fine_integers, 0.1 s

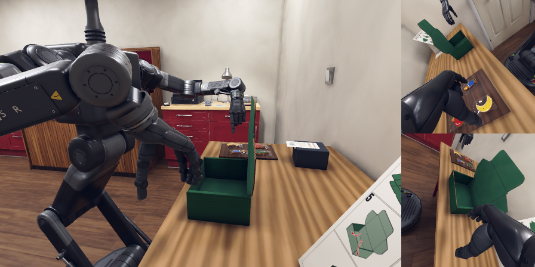R 410 -307 997, -2 -5 -100, 45 89 -6, 84, tips 15 -3 124, 21 96 126, 4 97 125, -13 96 122, -27 94 107. L 421 356 955, 0 0 -100, -17 99 0, 63, tips 15 7 124, 15 -99 126, 6 -43 74, -10 -40 66, -21 -39 60. Base. Camera 592 -624 1189, -32 91 -25, 95 32 -2
40972,-30668,99704,-7306,-30418,888,8433,1468,-279,12422,2113,9643,12572,420,9665,12504,-1261,9648,12197,-2668,9404,10729,42141,35572,95524,-2642,31286,2,6319,1492,676,12445,1501,-9937,12551,612,-4350,7433,-996,-4023,6602,-2139,-3916,5986,0,0,0

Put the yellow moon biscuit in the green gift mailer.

40968,-30661,99708,-7306,-30412,902,8411,1453,-275,12424,2118,9641,12574,424,9601,12554,-1257,9664,12196,-2748,9733,10570,42079,35939,92732,-2648,31278,-8,5111,1486,-250,12445,1500,-9393,12492,585,-4403,7423,-1002,-4042,6602,-2114,-3920,5983,-13,-18,0
